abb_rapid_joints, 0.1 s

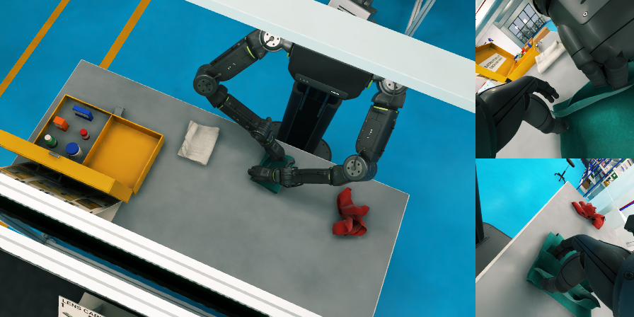R joints 40 42 -106 107 28 -31 6, 247 -73 35, -1 -11 -99, 11 99 -11, 44, tips 12 11 104, 20 68 105, 5 68 105, -8 34 55, -18 33 50. L joints 58 9 -122 73 93 -7 -33, 364 -92 36, -1 -11 -99, -3 99 -11, 43, tips 12 -11 105, 20 -67 105, 5 -67 105, -8 -34 56, -18 -33 50. Torso joints 915. Base. Camera 1051 -12 1894, -36 -10 -93, -40 92 6
T_ROB_R: MoveAbsJ [39.6,41.9,-106.2,107.5,28.2,-31.3,6.2], vmax, fine, tool0;
T_ROB_R: g_MoveTo 44.1;
T_ROB_R: Set_thumb [12.4,11.0,104.1];
T_ROB_R: Set_index [19.7,67.6,105.2];
T_ROB_R: Set_middle [5.4,67.8,105.3];
T_ROB_R: Set_ring [-8.2,34.1,55.2];
T_ROB_R: Set_little [-17.8,32.7,49.9];
T_ROB_L: MoveAbsJ [58.2,8.9,-122.1,73.0,93.1,-7.1,-33.0], vmax, fine, tool0;
T_ROB_L: g_MoveTo 43.5;
T_ROB_L: Set_thumb [12.3,-11.3,104.6];
T_ROB_L: Set_index [19.8,-67.5,105.2];
T_ROB_L: Set_middle [5.5,-67.4,105.4];
T_ROB_L: Set_ring [-8.1,-34.0,55.5];
T_ROB_L: Set_little [-18.0,-32.8,49.9];
Set_torso [915.2];
Set_base [0.0,0.0,0.0];

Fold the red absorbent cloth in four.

T_ROB_R: MoveAbsJ [40.6,43.7,-107.3,108.5,29.0,-33.1,5.4], vmax, fine, tool0;
T_ROB_R: g_MoveTo 44.4;
T_ROB_R: Set_thumb [12.5,10.7,104.1];
T_ROB_R: Set_index [19.7,67.8,105.2];
T_ROB_R: Set_middle [5.4,67.2,104.8];
T_ROB_R: Set_ring [-8.2,34.1,55.4];
T_ROB_R: Set_little [-17.3,32.7,49.3];
T_ROB_L: MoveAbsJ [54.5,8.5,-117.5,70.7,97.4,-7.6,-41.3], vmax, fine, tool0;
T_ROB_L: g_MoveTo 43.6;
T_ROB_L: Set_thumb [12.1,-11.4,104.5];
T_ROB_L: Set_index [19.8,-67.2,105.2];
T_ROB_L: Set_middle [5.5,-67.2,105.3];
T_ROB_L: Set_ring [-8.2,-34.3,55.5];
T_ROB_L: Set_little [-17.9,-32.9,50.4];
